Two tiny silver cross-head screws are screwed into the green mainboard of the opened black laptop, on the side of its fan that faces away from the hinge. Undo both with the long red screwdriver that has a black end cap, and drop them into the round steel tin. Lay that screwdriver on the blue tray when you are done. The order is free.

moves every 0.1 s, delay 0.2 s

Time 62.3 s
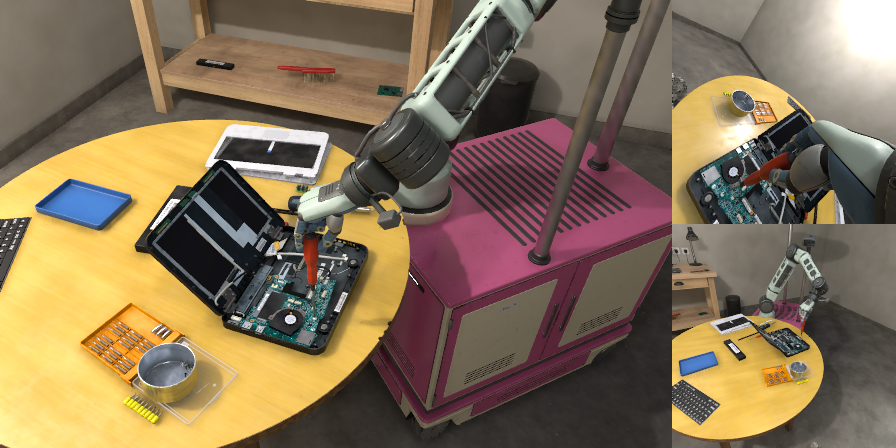C541 R494646408490599507401490503003t514533604i516562608m505534554r492532549l482532545e581573489

R500500503499474500500
R500500503499474500500
R500500503500473500500
R499500503500473500500
R499500503500474500500
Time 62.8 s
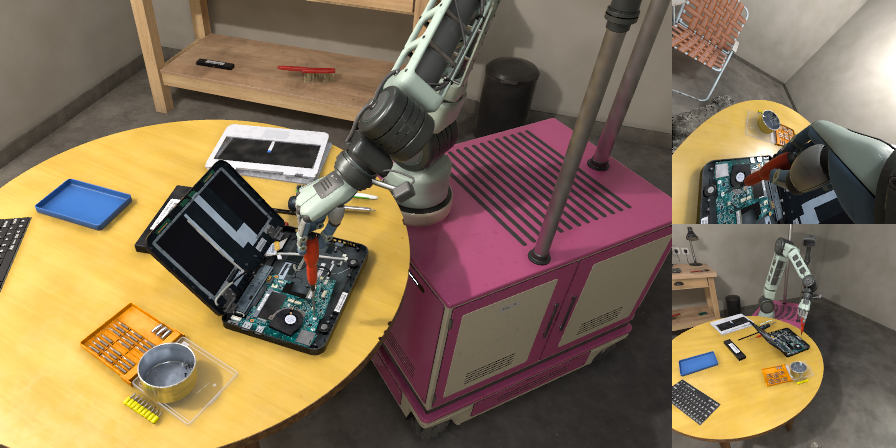C541 R494646409488599501411490455003t514533604i516562608m505534554r492532549l482532545e569564507

R499500503500474500500
R499500502500474499500
R499500502500473499500
R499500502499476498500
R498500502498480496500
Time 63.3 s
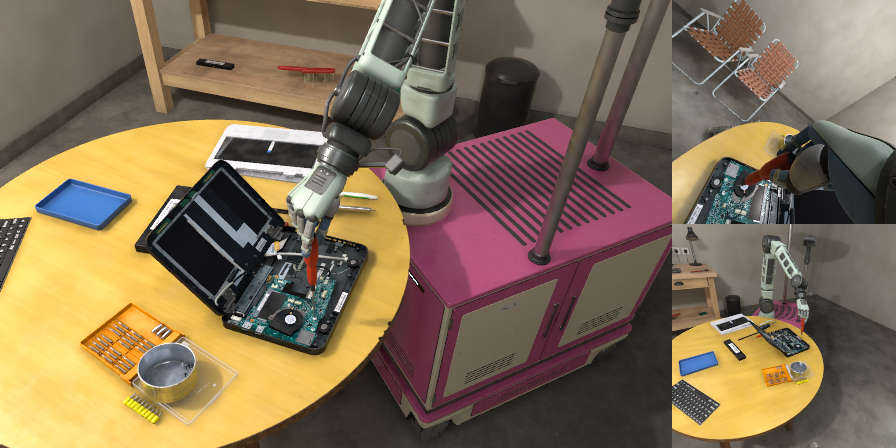C541 R493646410490599495444490418003t514533604i516562608m505534554r492532549l482532545e551561521

R500500501498481495500
R500500500499473500500
R498501500500466505500
R498500500500467505500
R498500499500470501500
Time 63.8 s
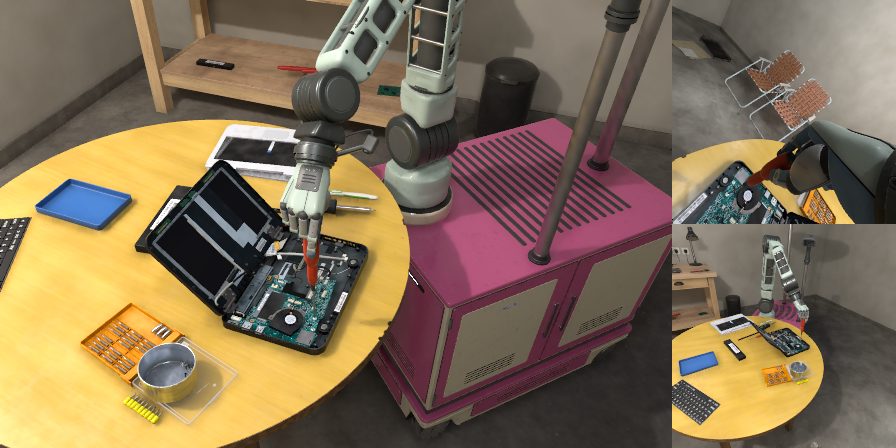C541 R492646410495599491484490402003t514533604i516562608m505534554r492532549l482532545e550561521

R499501499500472500500
R499501499500473500500
R499500499500473499500
R499500498500474499500
R499501498500474500500
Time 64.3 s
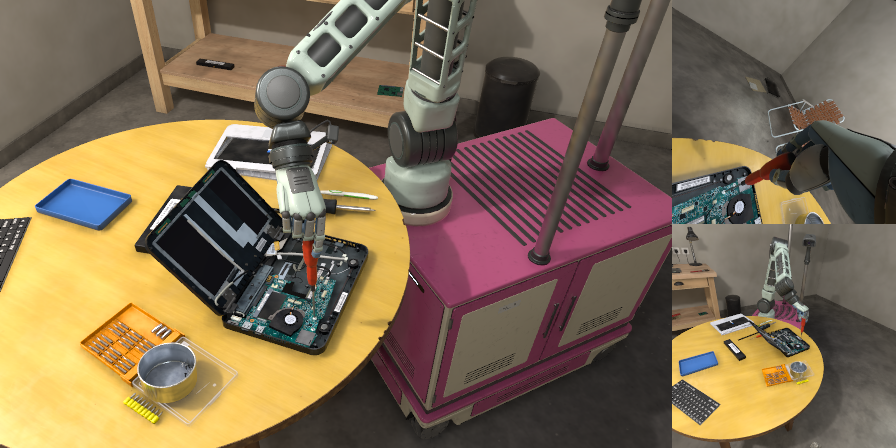C541 R491646410497599488537490408003t514533604i516562608m505534554r492532549l482532545e552563505

R499501498500473500500
R499500498501473499500
R499501498501474499500
R500501499500478500500
R500501499500483500500
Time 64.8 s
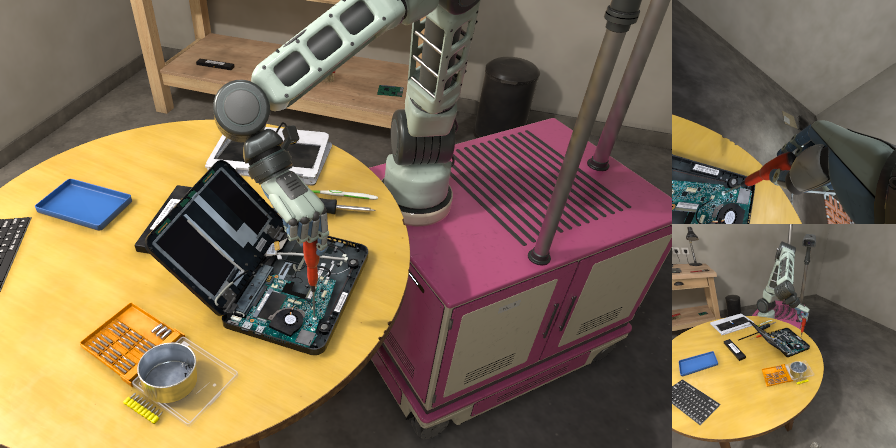C541 R490646409504599489576490436003t514533604i516562608m505534554r492532549l482532545e548570487

R500500499500488500500
R500500499501493499500
R501501500501497499500
hold
hold
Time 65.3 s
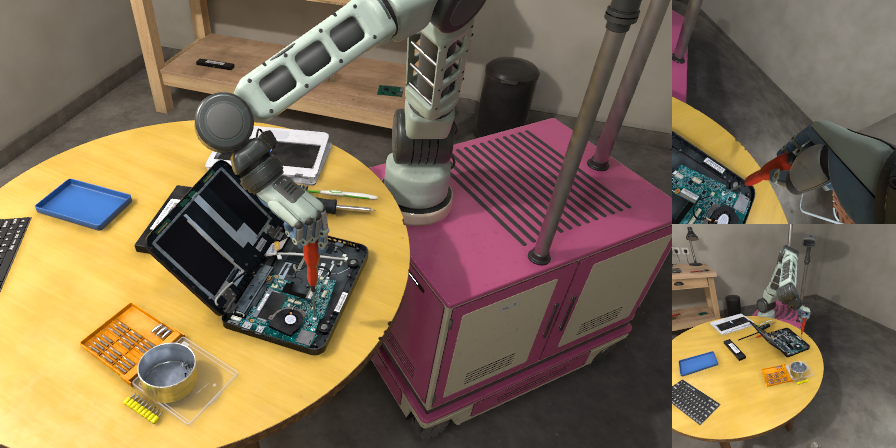C541 R490646408507599490589490456003t514533604i516562608m505534554r492532549l482532545e545574479

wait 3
Re493497507
Re488495513
Re487495513
Re488496512
R501500500e489496511
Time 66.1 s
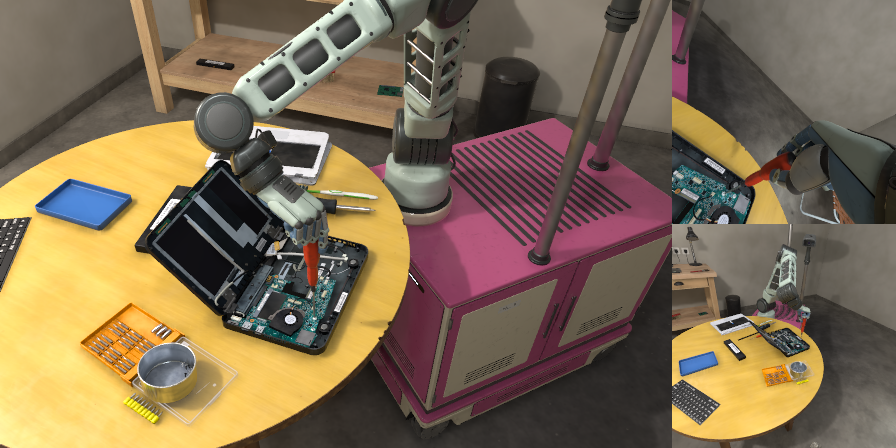C541 R490646408507599490589489456003t514533604i516562608m505534554r492532549l482532545e542573482

R501498500e493498507
R501495500
R501493500
R500491501
R500493502500506500500
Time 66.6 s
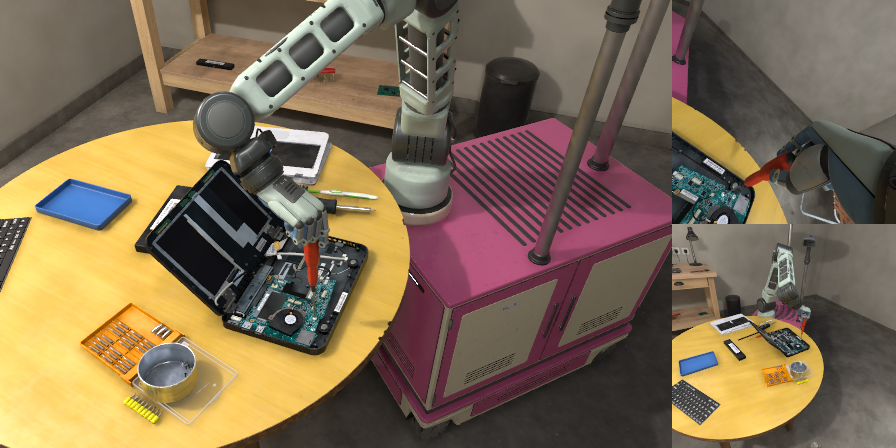C541 R490646408507599490589490456003t514533604i516562608m505534554r492532549l482532545e538571486

R501496502500515500500
R503498503500529500500
R504498503500542501500e518482546
R504498504500548501500e517482555
R504498504499548500500e514486555
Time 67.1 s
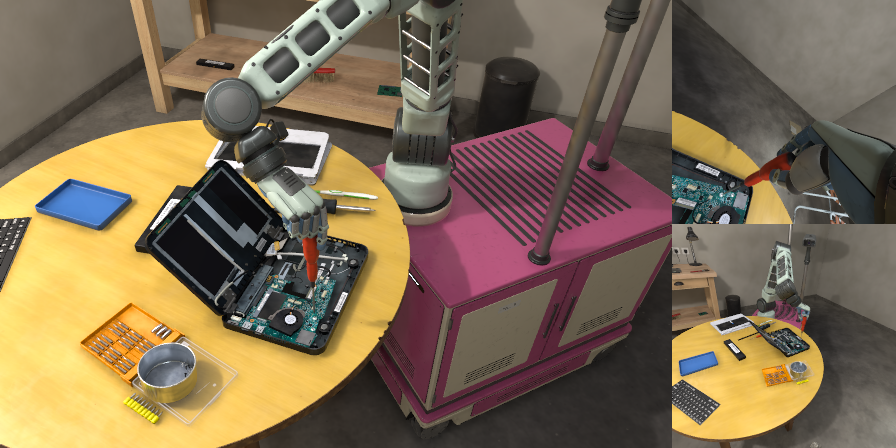C541 R490643409504599489576490436003t514533604i516562608m505534554r492532549l482532545e541568493

R504498502499543500500
R504498502500536501500
R504499501500532501500
R503499500500528500500
R503498500500523500500
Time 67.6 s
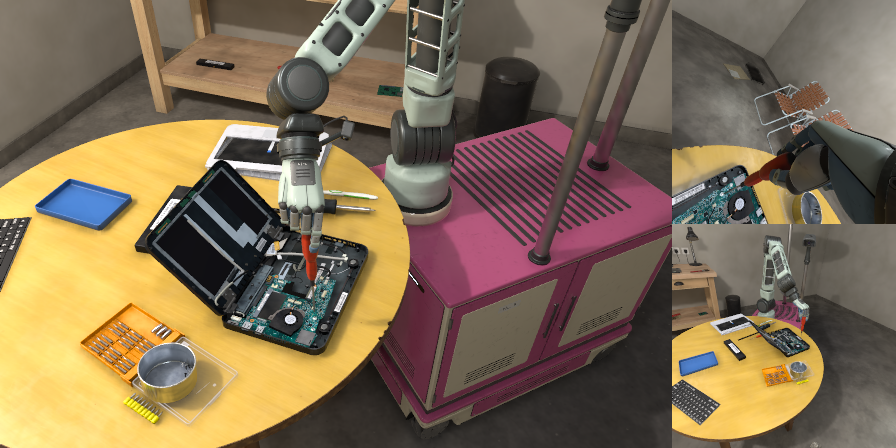C541 R492643410495599490507490401003t514533604i516562608m505534554r492532549l482532545e548561518

R503498500500520500500
R503499500500519500500
R502499499500519500500
R502499499500521501500
R502499500500522500500
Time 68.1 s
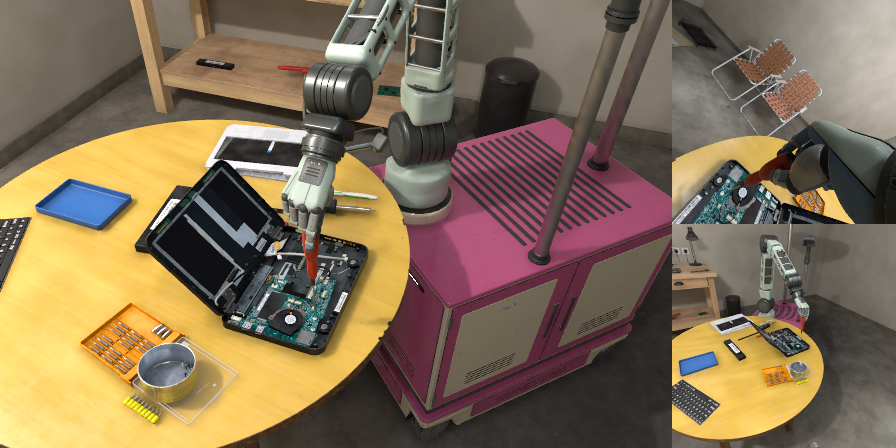C541 R493643410491599493465490407003t514533604i516562608m505534554r492532549l482532545e548560525

R502499499500523500500
R501499499500524501500
R502499499500527501500
R501499498500536500500e522504470
R502499497500544500500e539509453
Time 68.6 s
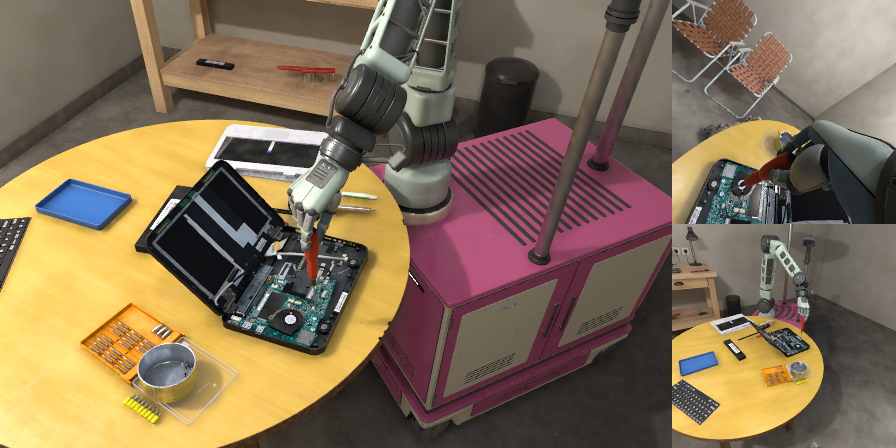C541 R493643410489599497430490429003t514533604i516562608m505534554r492532549l482532545e550561522

R504498495500551501500
R503498496500550501500
R500500497500544500500e533524441
R501500496500539500500e522525447
R500499498500530500500e512520459
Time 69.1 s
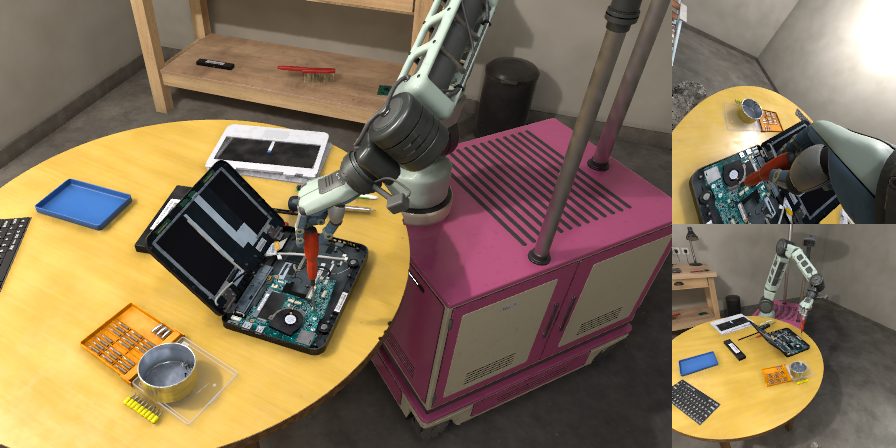C541 R494643408490599506401490500003t514533604i516562608m505534554r492532549l482532545e568567498

R500499499500521500500
R500499500500512499500
R500499500500506500500
R500499501501502500500
hold
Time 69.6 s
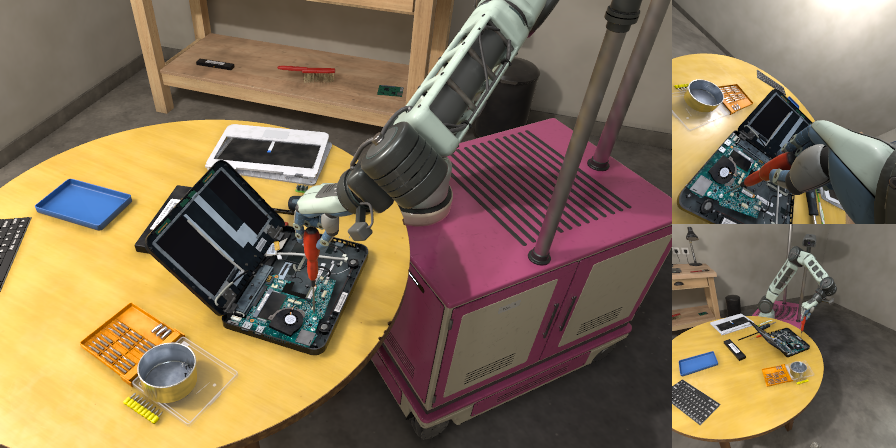C541 R494643407494599510413490548003t514533604i516562608m505534554r492532549l482532545e575576479

R501499501
hold
hold
hold
R500500500
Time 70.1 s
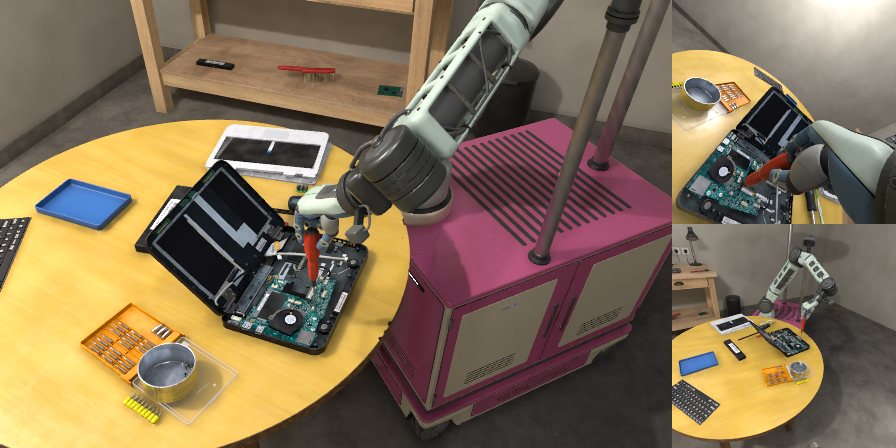C541 R494643407494599511414490549003t514533604i516562608m505534554r492532549l482532545e576577478

R500501500
R501503501
R501503501
R501502501
R500502501
hold
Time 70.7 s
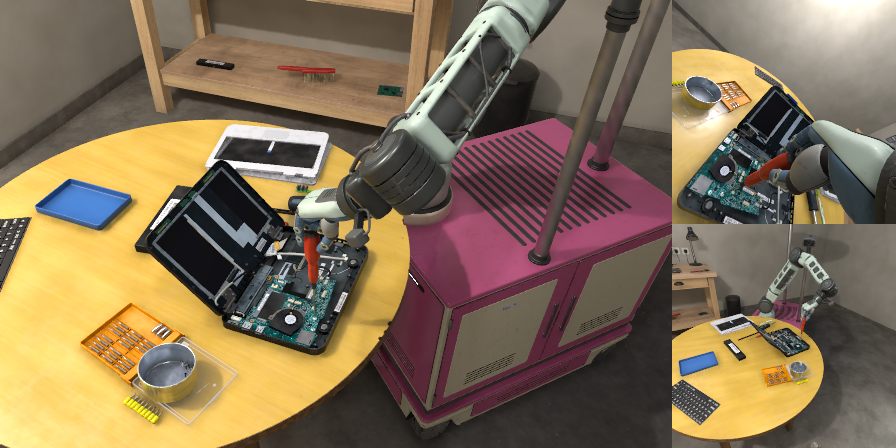C541 R494645407494599511413490549003t514533604i516562608m505534554r492532549l482532545e576577477

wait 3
R501499500
hold
hold
R500500501
hold
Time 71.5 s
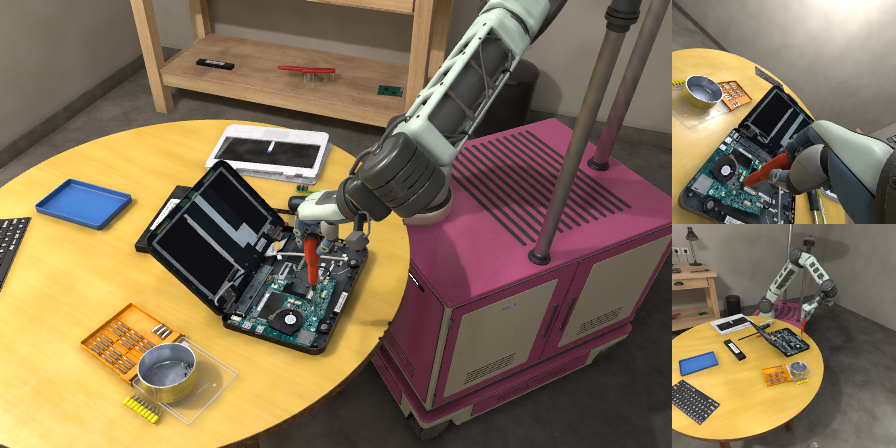C541 R494646407494599511413490549003t514533604i516562608m505534554r492532549l482532545e576578476

hold
R501500501
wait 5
R500500501499499500500
R500500501499496500500
R501500502500491500500
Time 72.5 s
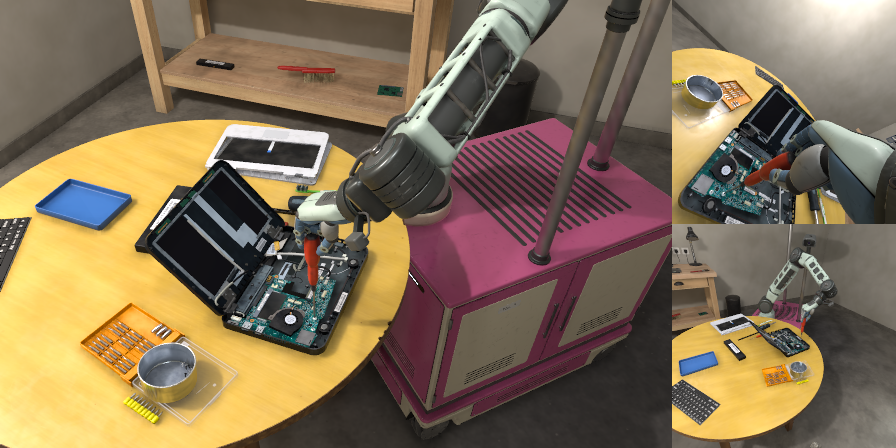C541 R494646407494599511413489549003t514533604i516562608m505534554r492532549l482532545e576578476

R501500502500484500500
R501500503500479500500
R501500504500476500500
R501500503499474500500
R501500503499473500500
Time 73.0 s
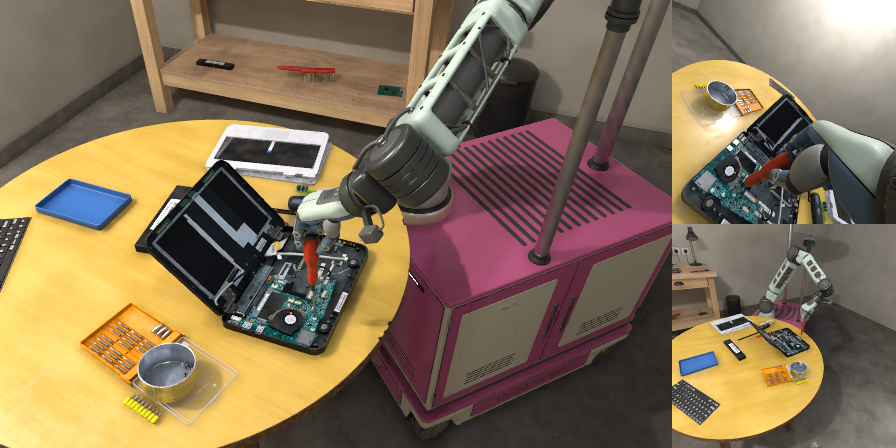C541 R494646407492599509405490529003t514533604i516562608m505534554r492532549l482532545e575573484

R501500503500472500500
R500499503500473500500
R500499504500473500500
R500500504499473500500
R500500503499473500500
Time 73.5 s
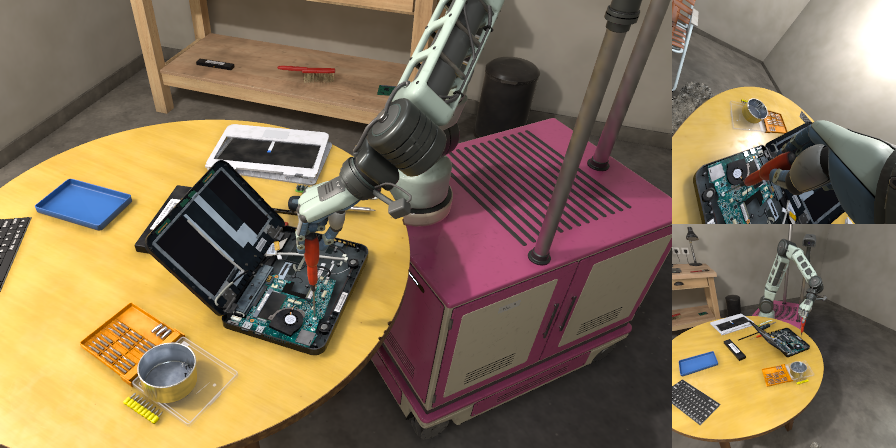C541 R494646408489599505402490481003t514533604i516562608m505534554r492532549l482532545e568565502

R499500502500473500500
R499500502500473500500
R499500503500473500500
R499500503500473500500
R499500502500473500500
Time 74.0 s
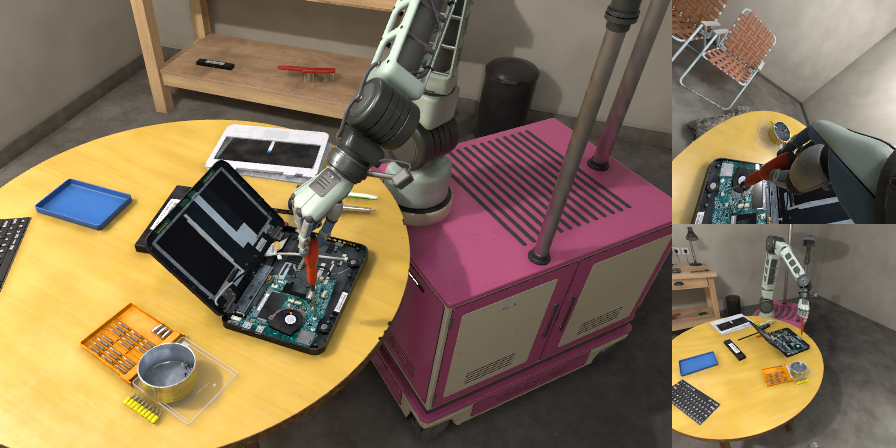C541 R493646409488599498424490435003t514533604i516562608m505534554r492532549l482532545e554561518

R499500501499476498500
R498501501498481495500
R499500501497481493500
R500500500499473498500
R498501500501465506500
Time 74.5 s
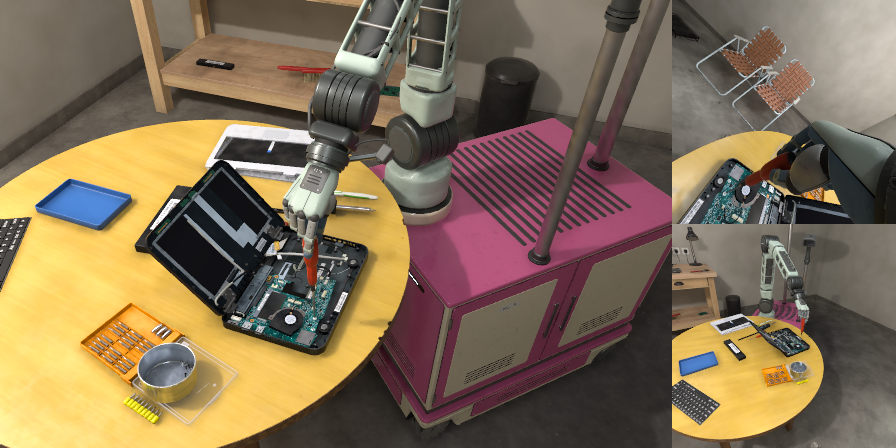C541 R492646410493599493460490409003t514533604i516562608m505534554r492532549l482532545e549561523

R498500500500464506500
R499500500499470501500
R499500499500473500500
R499501498500472500500
R499501498500473499500
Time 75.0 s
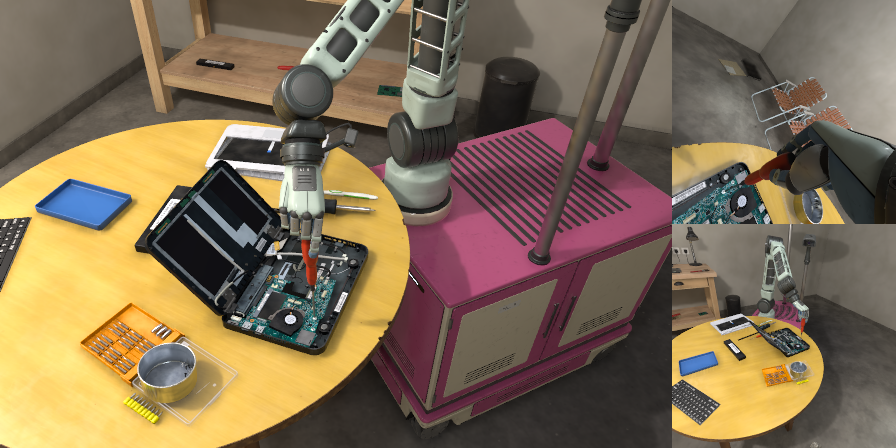C541 R491646410495599489513490401003t514533604i516562608m505534554r492532549l482532545e550562513

R498500498500473499500
R499501499500473500500
R500501498500472500500
R499500498501473499500
R499500498501473499500
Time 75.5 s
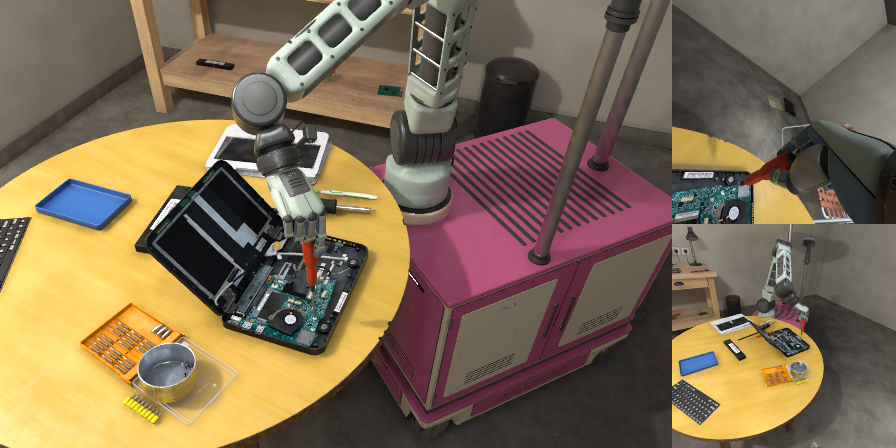C541 R491646409500599488560490421003t514533604i516562608m505534554r492532549l482532545e549567495

R500501498501473500500
R500501498500475500500
R500500498500477500500
R501500498501481499500
R501500499501487499500
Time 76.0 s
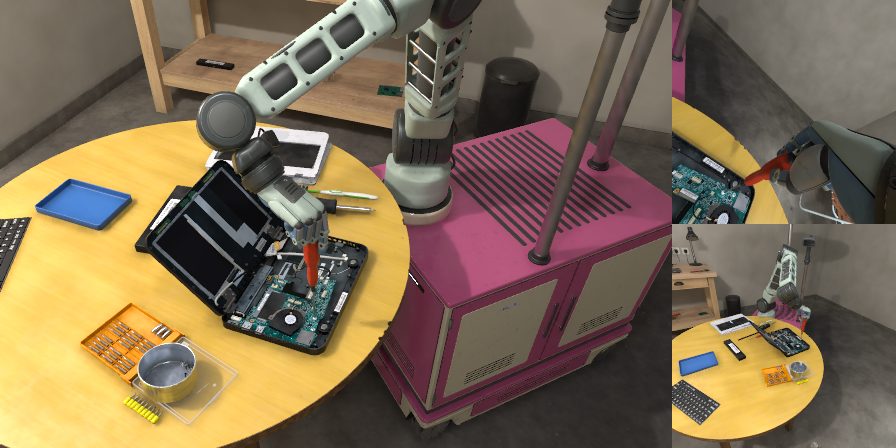C541 R490646408506599490590490458003t514533604i516562608m505534554r492532549l482532545e544573480

R501500500500493500500
hold
hold
hold
Re493498505
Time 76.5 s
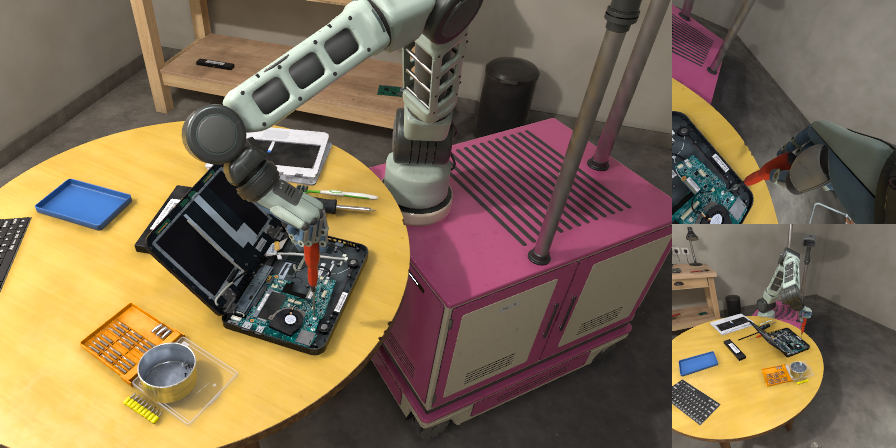C541 R490646407508599491597490478003t514533604i516562608m505534554r492532549l482532545e541576475

Re488495511
R500500501e486495513
Re487496512
Re490497509
R501498500
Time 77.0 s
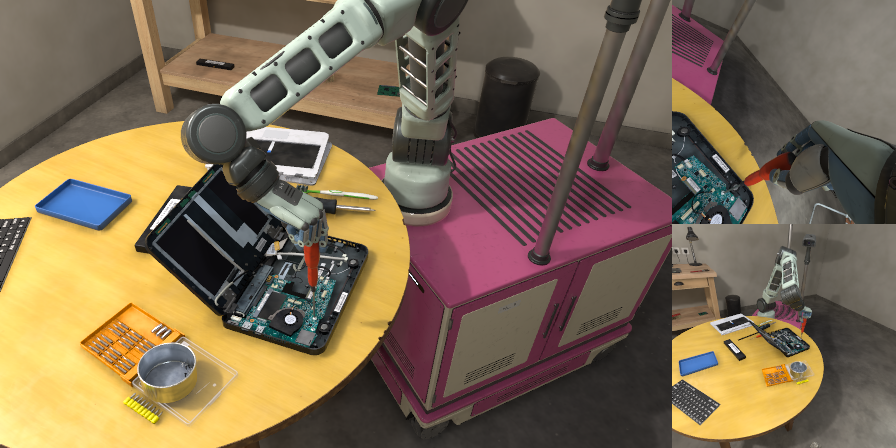C541 R490646408508599491597490478003t514533604i516562608m505534554r492532549l482532545e537575479

R501495500
R501493500
R501491501500501500500
R501493502500506500500
R501496502500514500500
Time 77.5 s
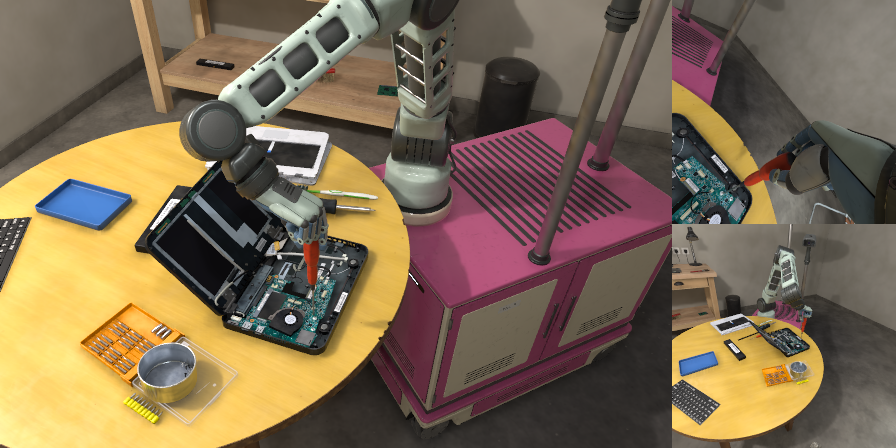C541 R490645407508599491597490478003t514533604i516562608m505534554r492532549l482532545e535574481

R502497503500528500500e511487526
R503498504500541500500e517481541
R503498505500548500500e521479550
R504498504500550500500e521481554
R504498504500549500500e517485555
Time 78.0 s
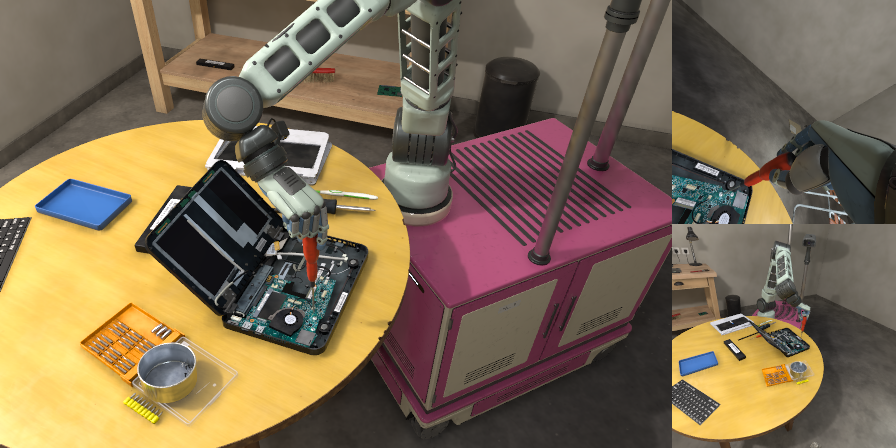C541 R490643408504599489574490434003t514533604i516562608m505534554r492532549l482532545e540568492

R504498503499547501500
R504498502499540501500
R504498501500530501500
R503499501500524501500
R503499500500522500500
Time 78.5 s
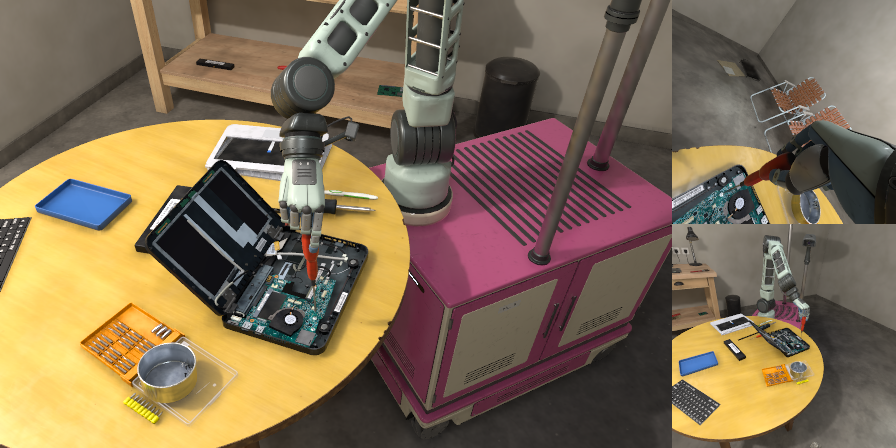C541 R492643410495599490502490401003t514533604i516562608m505534554r492532549l482532545e547561518

R503499500500522500500
R503498500500520500500
R503499499500520500500
R502499499500520500500
R502499500500520500500
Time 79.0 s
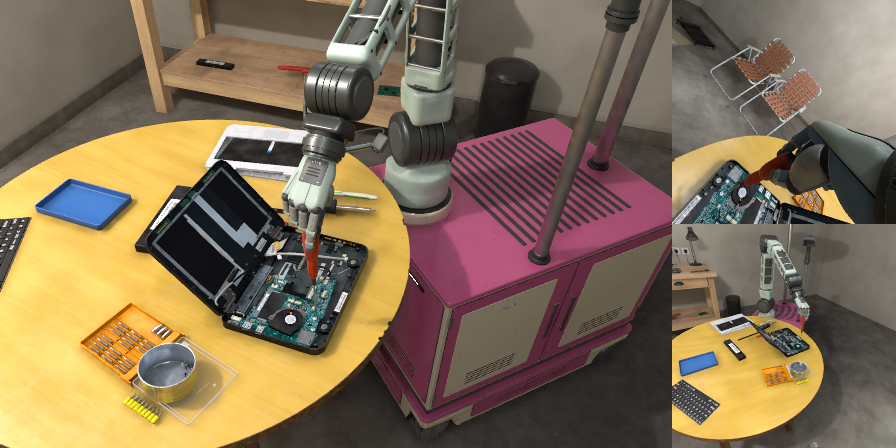C541 R493643410491599493464490407003t514533604i516562608m505534554r492532549l482532545e548560525

R501499500500522500500
R502499499500527501500
R502499498500531501500
R502499498500535500500e520503472
R501499497500541500500e535507457
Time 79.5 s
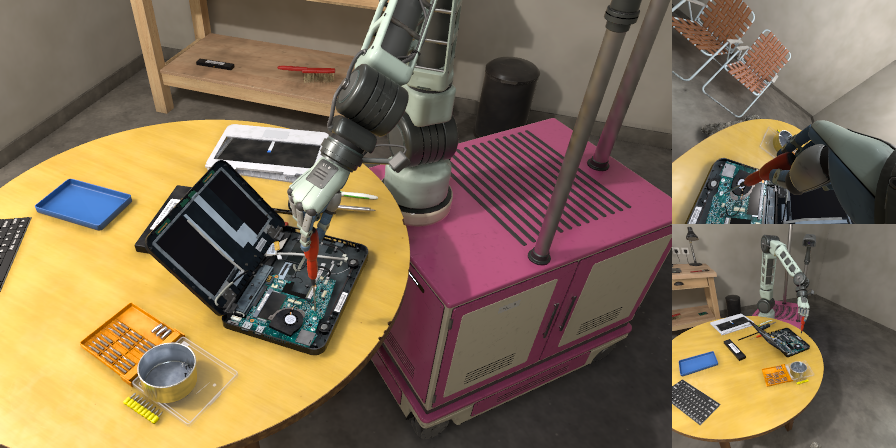C541 R493643410489599498428490431003t514533604i516562608m505534554r492532549l482532545e549561523

R503498497500547501500e545513447
R503498496500543501500
R501499498500537500500
R501500498500528500500
R501500499500518500500e510511475
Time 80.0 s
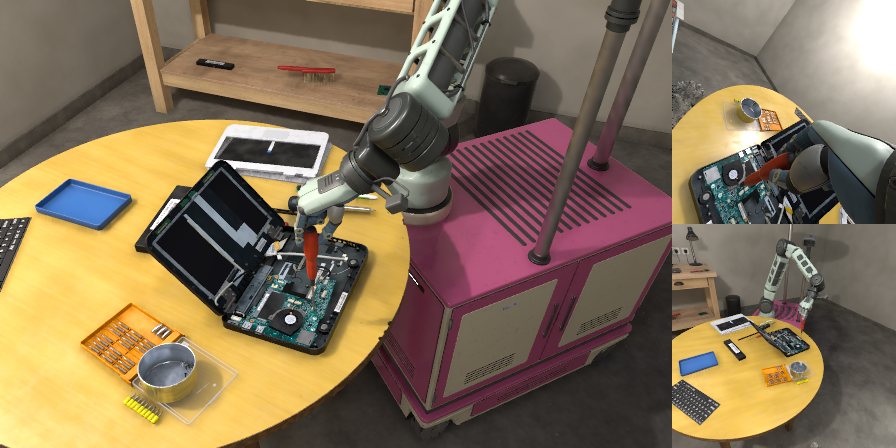C541 R494643408490599506401490499003t514533604i516562608m505534554r492532549l482532545e566565501

R500499500500510500500e503506487
R500498500500505500500e501503493
hold
hold
hold
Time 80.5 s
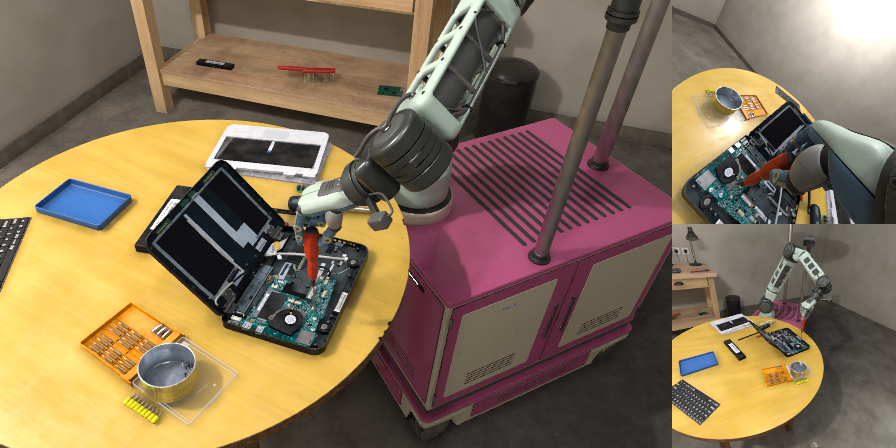C541 R494643407492599508403490524003t514533604i516562608m505534554r492532549l482532545e573571489

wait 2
R500500501
R500502501
R500503502
R500503502
R501503501
R501502500
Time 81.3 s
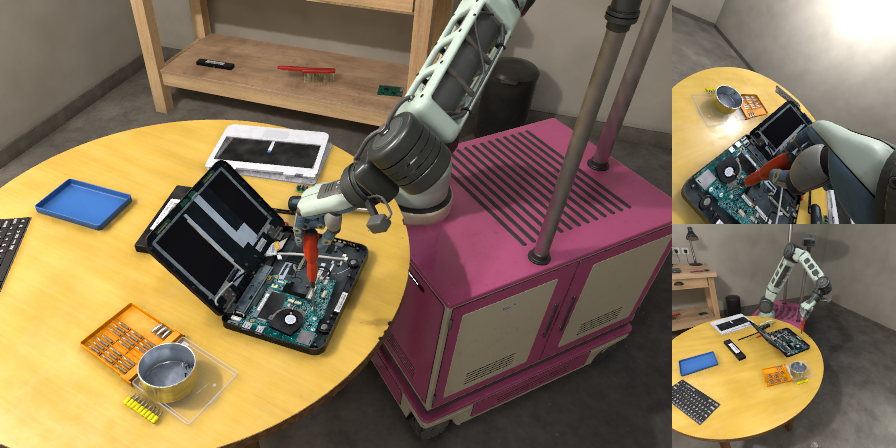C541 R494644408492599508403490524003t514533604i516562608m505534554r492532549l482532545e573571488

hold
R500499501
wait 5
R501500501
hold
hold
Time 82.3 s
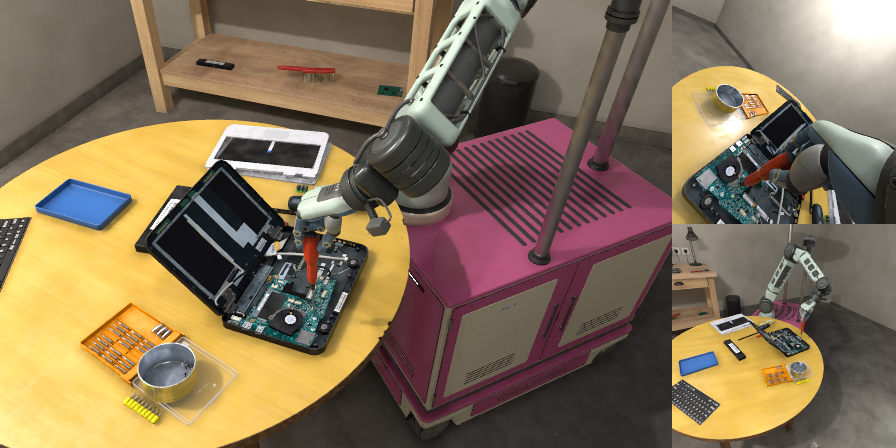C541 R494646408492599508403490524003t514533604i516562608m505534554r492532549l482532545e573571488

hold
R500500500
hold
hold
hold
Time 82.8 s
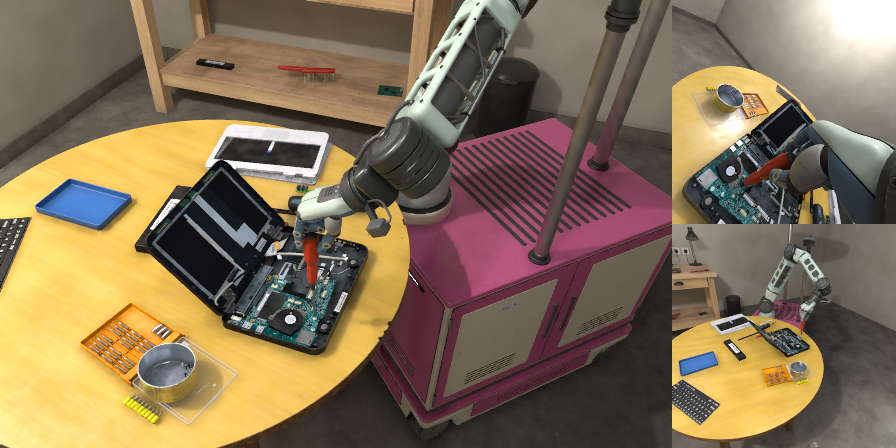C541 R494646408492599508403490524003t514533604i516562608m505534554r492532549l482532545e573571487

hold
hold
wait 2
R501498501
R501497501
hold
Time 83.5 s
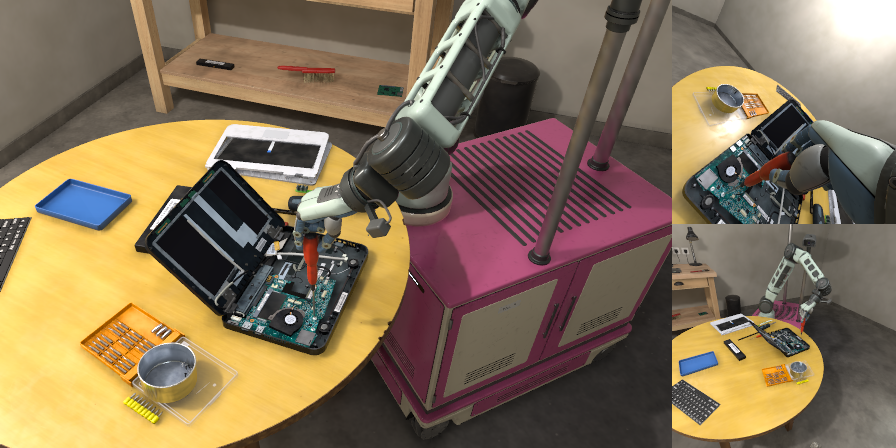C541 R494646408492599508403490524003t514533604i516562608m505534554r492532549l482532545e573571487

R500497501
hold
hold
R501500500
hold
R500500501
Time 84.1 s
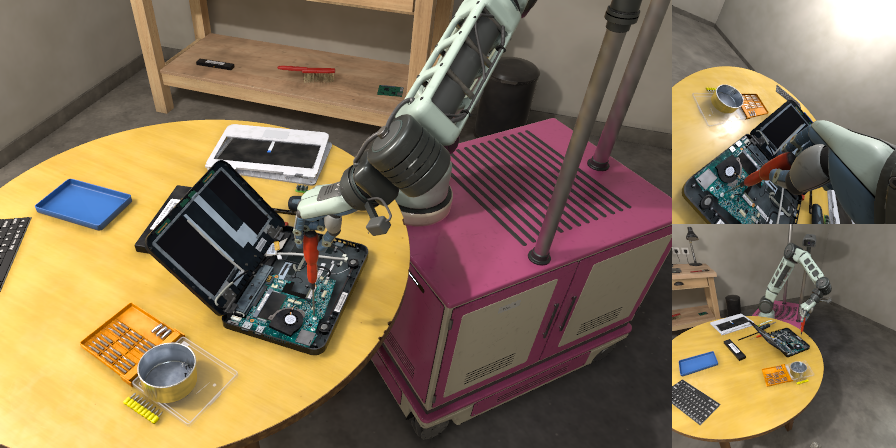C541 R494645408492599508403490524003t514533604i516562608m505534554r492532549l482532545e573571488

R500500501
hold
R501500501
hold
hold
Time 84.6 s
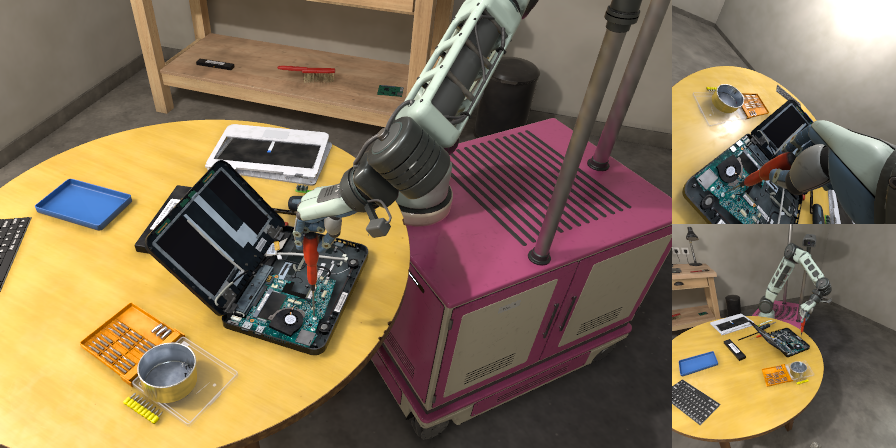C541 R494646408492599508403490524003t514533604i516562608m505534554r492532549l482532545e573571487

hold
R500498501
R500497501
R501497501
hold
R501498501
hold
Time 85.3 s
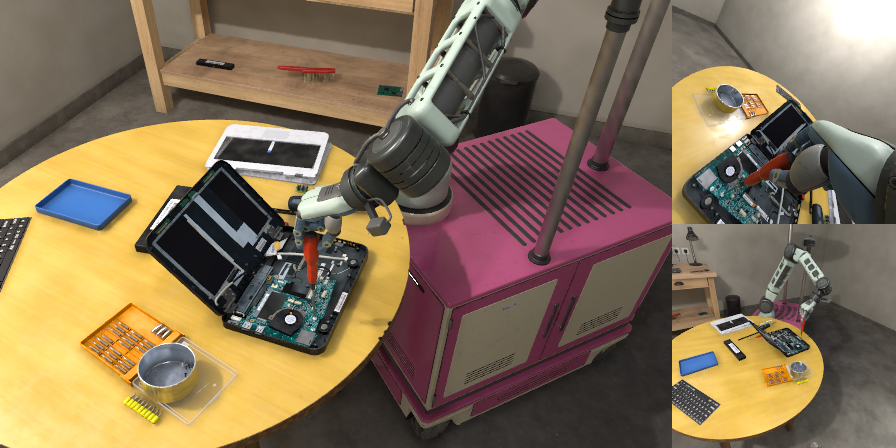C541 R494645408492599508403490524003t514533604i516562608m505534554r492532549l482532545e573571488

hold
R500500500
hold
R501500501
R501500501
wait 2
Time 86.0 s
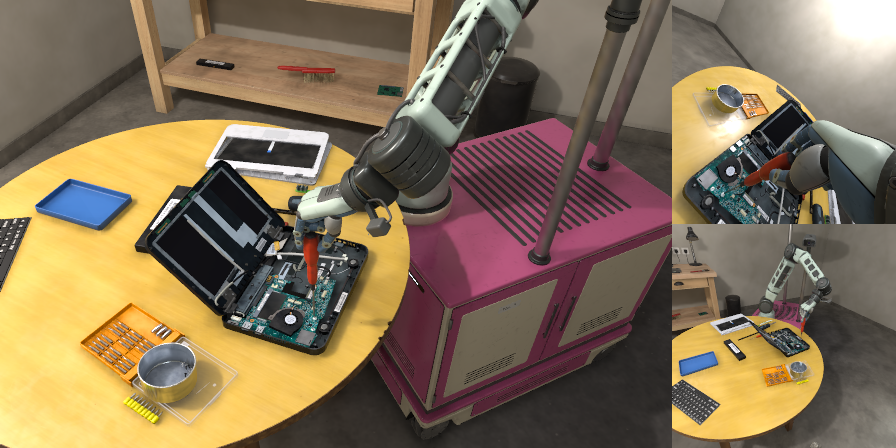C541 R494646408492599508403490524003t514533604i516562608m505534554r492532549l482532545e573571487

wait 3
R500500501
R501501501500499500500
R501501502500496500500
R501500502500490500500
R500500502500482500500
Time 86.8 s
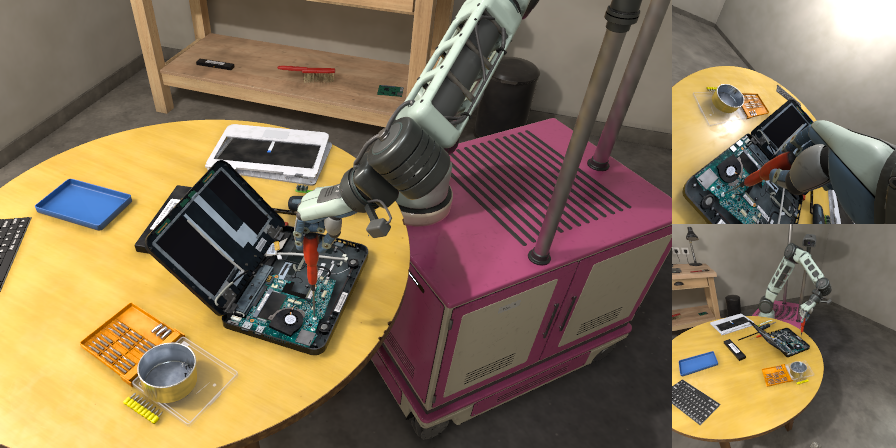C541 R494646408492599508403490523003t514533604i516562608m505534554r492532549l482532545e574571487

R501500503500476500500
R501500504500472500500
R501500503500470500500
R500500503500470500500
R500500503500469500500
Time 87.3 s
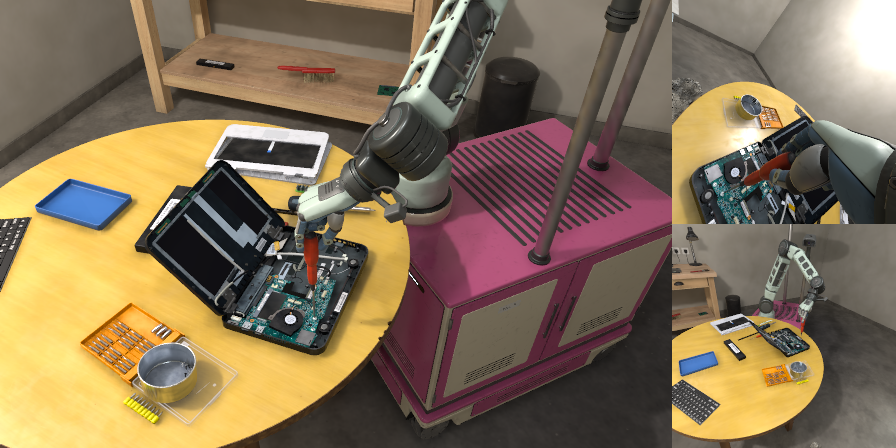C541 R494646408489599505401490489003t514533604i516562608m505534554r492532549l482532545e568566500

R499500503499469500500
R500500503499470500500
R500501503500470499500
R499500502500470499500
R499500502499470499500
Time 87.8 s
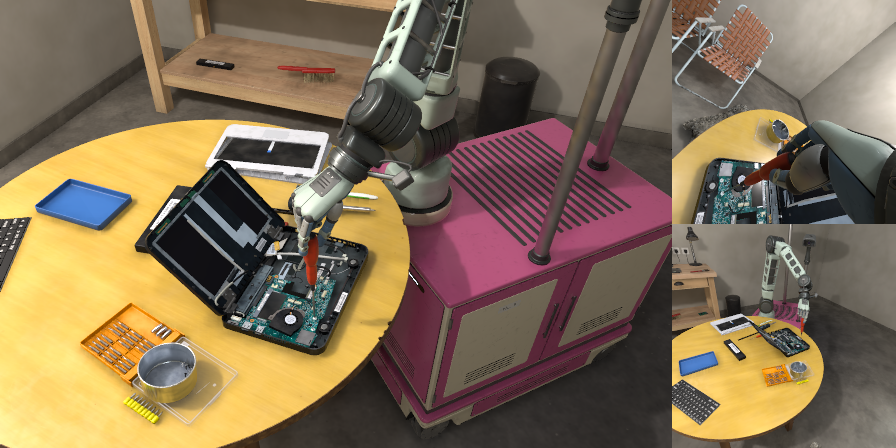C541 R493646409488599499423490437003t514533604i516562608m505534554r492532549l482532545e554561518

R497500502498477497500
R495501504498482494500
R499501502498481491500
R503499498498472494500
R501499497499457506500
